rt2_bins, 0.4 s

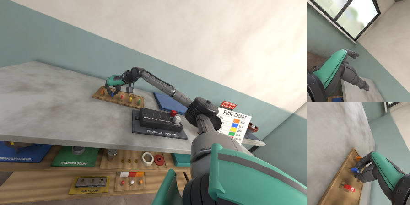R 671 -476 802, 30 -34 -89, 76 65 1, 6, tips 14 34 125, 25 55 126, 6 56 126, -10 40 66, -21 39 60. L 567 79 1001, 77 -64 -2, -63 -75 -20, 96, tips 15 12 123, 24 -105 124, 6 -106 125, -10 -40 66, -21 -39 60. Base. Head -59 14. Camera 235 -80 1095, 35 -84 -42, -79 -51 35

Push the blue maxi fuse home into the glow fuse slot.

0 128 128 131 128 128 128 255 133 161 107 124 113 119 127 112 118 128 128 125 129 128 125 128 128 128 128 128 128 0 128 128 128 128 128 128 128 128 128 128 128 128 128 128 128 128 128 128 128 128
